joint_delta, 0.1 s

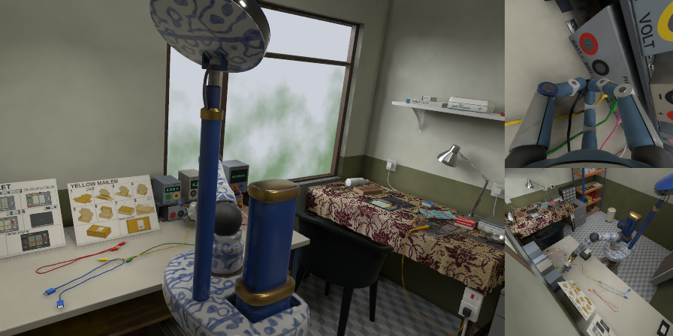R joints 21 65 -10 83 -54 -35 100, 730 -230 42, 81 4 -58, 33 -86 40, 6, tips 0 -14 145, 6 3 143, -10 8 145. Torso joints 529. Base. Camera -876 666 818, 75 -61 -26, -61 -79 9

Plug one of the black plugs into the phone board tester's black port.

R500501500499501500500494t500504499i499499499m505494497 B500500500
